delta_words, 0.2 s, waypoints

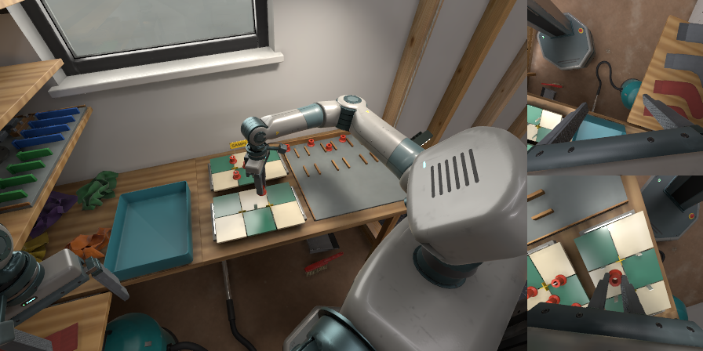R -51 683 621, 1 100 0, -28 1 -96, 26. L -372 502 137, 0 100 0, -76 0 -65, 128. Base. Camera 817, -4 70 71, 100 6 0

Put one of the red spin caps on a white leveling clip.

R left 26 down 14 near 32 ccw 7 tipleft 1 close 26 L right 1 away 1 tipaway 0
